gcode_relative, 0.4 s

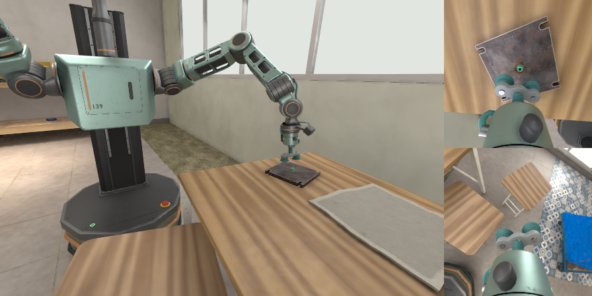R 625 -258 767, 64 -1 -77, 49 -76 43, 40. L 574 530 569, 12 6 -99, -35 -93 -9, 40. Camera 1044 -53 852, -81 49 -33, 51 86 2

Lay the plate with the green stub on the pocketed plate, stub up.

T1 G91 G1 X0.0 Y-0.1 Z0.0
T2 G91 G1 X-34.8 Y-20.1 Z41.0 A7.3 B-13.7 C-0.9 S40.0
